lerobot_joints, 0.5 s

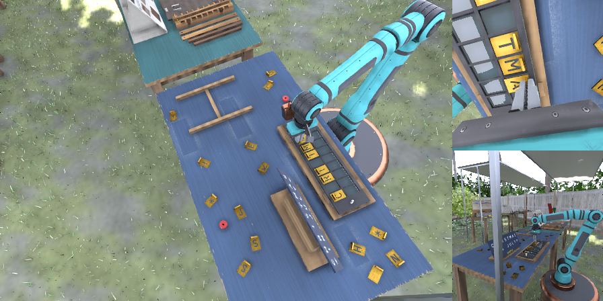R joints 2 -27 128 0 79 103, 378 -11 903, 0 0 -100, 97 -26 0, 3. Base. Camera 905 352 1918, -22 -44 -87, -80 60 -10
{"j1.pos": 2.0, "j2.pos": -27.0, "j3.pos": 128.4, "j4.pos": 0.0, "j5.pos": 78.6, "j6.pos": 103.2, "grip.pos": 3, "forward.pos": 0.0, "left.pos": 0.0, "turn_left.pos": 0.0}

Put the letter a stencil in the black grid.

{"j1.pos": 2.0, "j2.pos": -26.9, "j3.pos": 129.3, "j4.pos": 0.0, "j5.pos": 77.5, "j6.pos": 103.2, "grip.pos": 0, "forward.pos": 0.1, "left.pos": 0.0, "turn_left.pos": 0.0}
